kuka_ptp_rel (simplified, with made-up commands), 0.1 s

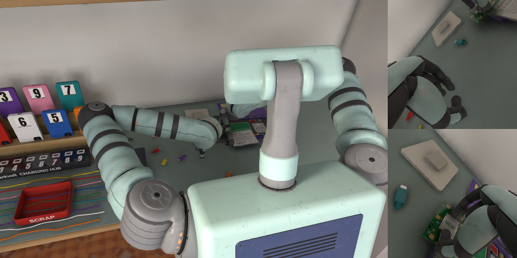R joints 120 51 -106 108 81 -74 121, 584 -83 28, 0 0 -100, 100 -8 0, 14, tips 14 20 91, 15 56 92, 5 37 53. L joints 105 48 -85 130 87 -107 142, 465 45 31, 0 0 -100, -100 0 0, 4, tips 14 -27 90, 15 -52 92, 5 -36 62. Torso joints 127. Base. Camera -173 228 683, 75 -19 -63, -23 -97 1

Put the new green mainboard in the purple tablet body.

R: PTP_REL {A1 -0.09, A2 0.28, A3 -0.01, A4 0.15, A5 -0.18, A6 0.16, A7 -0.08}
R: GRIP(0.0)
L: PTP_REL {A1 0.16, A2 -0.32, A3 -0.06, A4 -0.21, A5 0.20, A6 -0.15, A7 0.14}
SET_base({forward 0.0, left -4.9, turn_left -0.01})
